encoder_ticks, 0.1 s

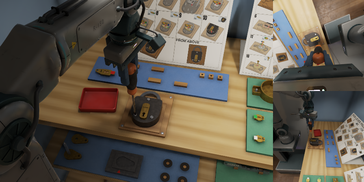R joints -13 -8 -24 108 -3 79 -84, 390 -82 1064, 1 0 -100, -96 28 -1, 31. Torso joints 383. Camera -93 -257 1584, 63 21 -75, 25 -97 -6
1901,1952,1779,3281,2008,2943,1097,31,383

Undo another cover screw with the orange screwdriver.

1867,1948,1751,3288,1999,2943,741,0,383
